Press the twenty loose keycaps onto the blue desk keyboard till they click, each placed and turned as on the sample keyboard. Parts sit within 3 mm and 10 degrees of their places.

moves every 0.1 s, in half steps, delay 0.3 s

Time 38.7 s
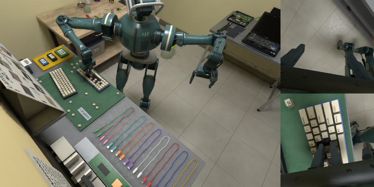C552 R415742486488599512568499573016e375667534 L607688422501600500403501525110e639651487

R500500500
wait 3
R500494500
R502488501499500502479
R502490501
hold
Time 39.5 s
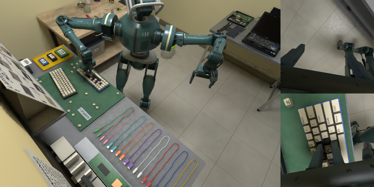C552 R415743486488599512568499573022e375667534 L607688422501600500403501525110e639651487

hold
hold
R500506500
R500514500
R500520500
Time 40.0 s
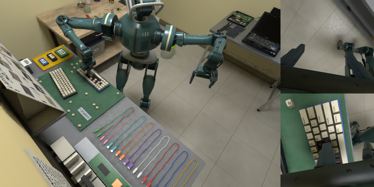C552 R416741486487598512568500573000e375667534 L607688422501600500403501525110e639651487

R500520500
R498520499
hold
hold
hold
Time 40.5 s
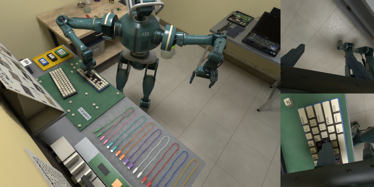C552 R416743486487598512568500574000e375667533 L607688422500600500403500525110e639651487

R499498487500504500500e501492484 Le500502500
R503482470500512500526
R504474437498534501500
R507478412500556500500
R507490388500574500500
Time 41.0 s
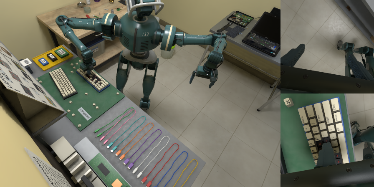C552 R416742484487598512569500572000e375667532 L607688422501600500403501525110e639651487

R508502377501582498500
R509508382499580498500e529494400
R508514392498574499500
R505520418498558501500
R503522447500540500500
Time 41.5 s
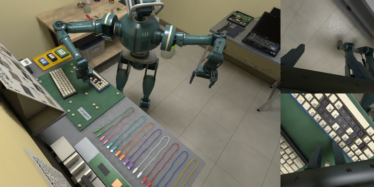C552 R418739458496598518598499522026e378663510 L607688422501600500403501525110e639651487

R501516475500520500500
R500506492
R500502500498500499500
hold
hold
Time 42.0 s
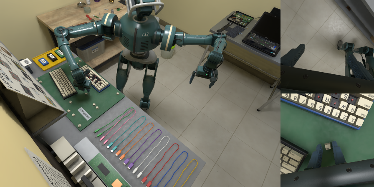C552 R419743443503598519599500484026e384665495 L607688422501600500403501525110e639651487

R498510501500502500500
R496520501498504499500
R496526501
R500522500
R502516501
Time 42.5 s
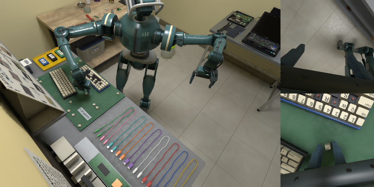C552 R419745443504598518598499482026e383665495 L607688422501600500403501525110e639651487

R500510500
hold
hold
R500500500500500500487
hold
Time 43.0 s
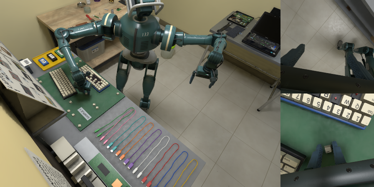C552 R418749443504598517598499482026e384667495 L607688422501600500403501525110e639651487

hold
hold
R500500500500500500496
hold
hold
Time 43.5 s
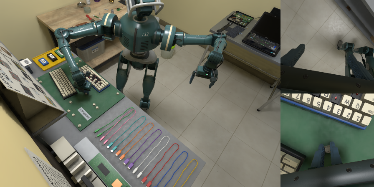C552 R418749443504598517598499482015e384667495 L607688422501600500403501525110e639651487

hold
R500484506500496500500
R497466516500486500500
R495452540500464500500
R490450570502442501500
R486458598502426501500
R484472614502420501500e475488595
R483488616502420501500
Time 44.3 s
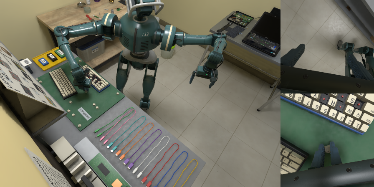C552 R418743447502598517600499494015e382665499 L607688422501600500403501525110e639651487

R486498606502426501500
R489510582502440501500
R493516554502458501500
R497514526502478501500
R500506508
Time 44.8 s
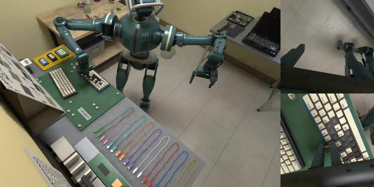C552 R414737474490598514581499559015e375664524 L607688422501600500403501525110e639652487

hold
hold
R500508500
R498516501500502500500
R498516501
R500512500
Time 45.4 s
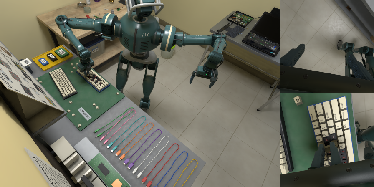C552 R413739481487598513568499574015e375666531 L607688422501600500403501525110e639652487

hold
R500502500500500500510
R500500500500500500507
hold
hold
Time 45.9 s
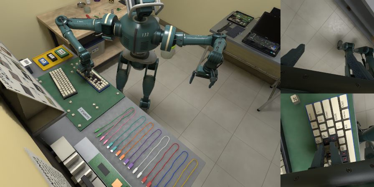C552 R413742481487598513568499573015e375666531 L607688422501600500403501525110e639652487

hold
hold
R499496502
R499492502500500500478
hold
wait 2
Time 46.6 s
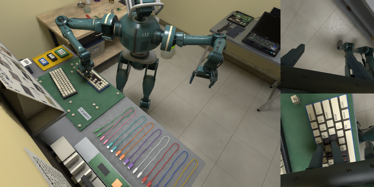C552 R413742481487598513568499573022e375666531 L607688422501600500403501525110e639652487

hold
hold
hold
R500506500
R500514500
R500518500
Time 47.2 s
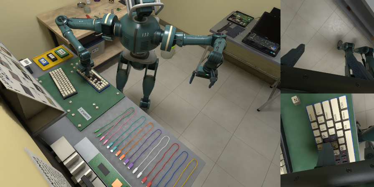C552 R413741482487598513568499573000e375666531 L607688422501600500403501525110e639652487

R500520500
R500522500
R500520500501500498500
hold
hold
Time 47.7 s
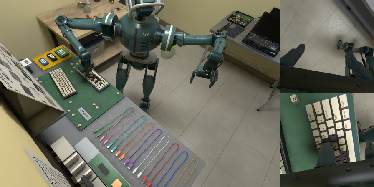C552 R413743481487598512568500573000e375666531 L607688422500600500403500525110e639652487

R489500509500504500500
R476482520500508500526
R453476541500522500500
R436480556500536500500
R417492570500546500500
R408500575500550500500
R411510576502550501500e543520602
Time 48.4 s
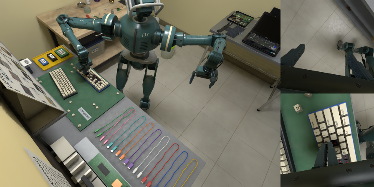C552 R410741484488598513571499570005e376668540 L607688422501600500403501525110e639652487

R420516569502546501500e539518574
R440520549502536501500e527512550
R459522534500526500500
R481514515500514500500
R494506505
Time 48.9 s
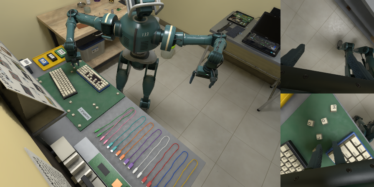C552 R386740504496598517595499531026e385672568 L607688422501600500403500525110e639651487

hold
hold
R501510498499496502500
R501520498501494502500
R501524498
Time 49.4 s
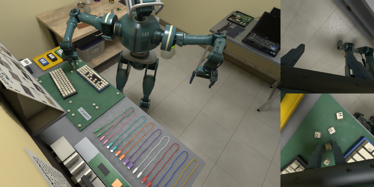C552 R381743508498598518598499519026e388673572 L607688422501600500403501525110e639651487

R501522498
R500516500
R500510500
hold
hold
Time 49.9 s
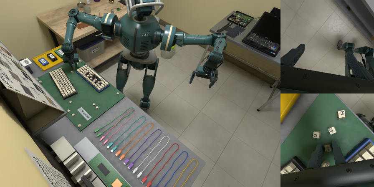C552 R381748508497598518598499521026e386672570 L607688422501600500403501525110e639651487

R500500500500500500487
hold
hold
R500500500500500500495
hold
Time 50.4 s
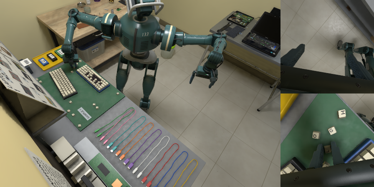C552 R381749508496598518598500521017e386672569 L607688422501600500403501525110e639651487

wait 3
R505484497500496500500
R512466493500492500500
R533454480500480500500
R556452466500466500500e488504482
R579460450500454500500
R592472441500450500500
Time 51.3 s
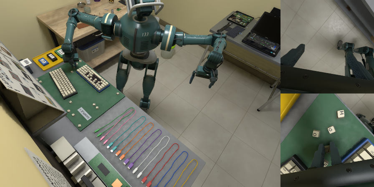C552 R382746507496598518597500524015e386672570 L607688422501600500403501525110e639651487

R594486442501452498500
R586498448499456498500
R567510461499466498500
R545516473501476498500
R521512485500486500500
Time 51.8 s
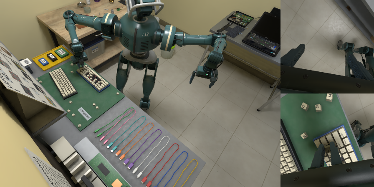C552 R402737495489598515581500559015e379670555 L607688422501600500403501525110e639651487

R506506493
hold
R499500502
hold
R498508499501502498500
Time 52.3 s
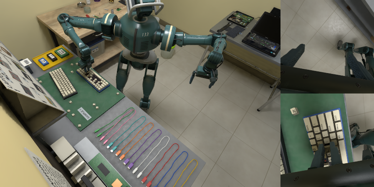C552 R412739489487598512568500574015e376667541 L607688422501600500403501525110e639651487

R498516499
R498516499
R500510500
R500506500
R500502500500500500510
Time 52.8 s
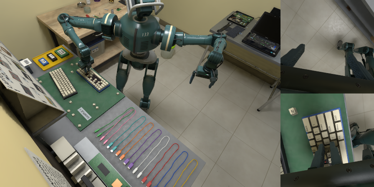C552 R412741489488598513568499573015e376668541 L607688422501600500403501525110e639651487

R500500500500500500506
hold
hold
hold
hold
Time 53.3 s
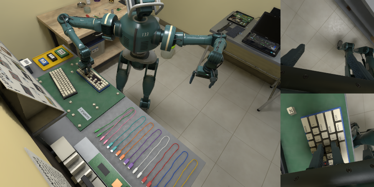C552 R412742489488598513568499573021e376668540 L607688422501600500403501525110e639651487

R502496501
R502492501500500500479
R500492500
R500496500
hold
R500502500
R500508500
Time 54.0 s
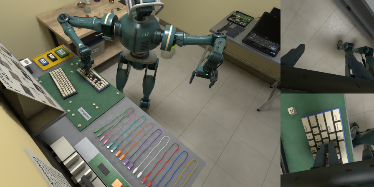C552 R412741489488598513568499573004e376668541 L607688422501600500403501525110e639651487

R500514500
R500518500
R500520500
R500522500
hold
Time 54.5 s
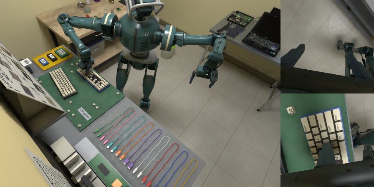C552 R412742489488598513568499573000e376668540 L607688422501600500403501525110e639651487

hold
R491500502
R480480505500498500526
R454470510
R432472514500494500500
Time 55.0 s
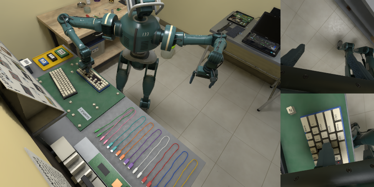C552 R412743489487598512568500573000e376668540 L607689422500600500403500525110e639651487

R410486518500492500500e524514576
R401496519500492500500
R403504518500492500500
R412508516502492501500
R434516512502494501500
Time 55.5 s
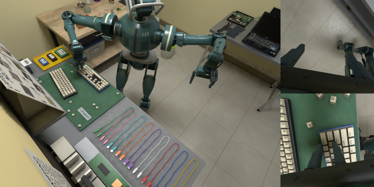C552 R398738491487598512565500576026e379669554 L607688422501600500403501525110e639651487

R456518508499496502500
R478512504499496502500
R493504502
R500502500500500500500
hold
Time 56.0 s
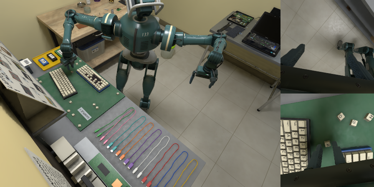C552 R379740495487599511561499579026e382670562 L607688422501600500403501525110e639651487

R500502500
R501514498
R501530498500502500500
R500536500
R500534500e498506493
R500522500e499506498
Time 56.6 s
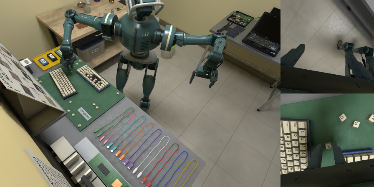C552 R378743495487598511560499580026e382670562 L607688422501600500403501525110e639651487

R501512498
hold
hold
hold
R499500502500500500487
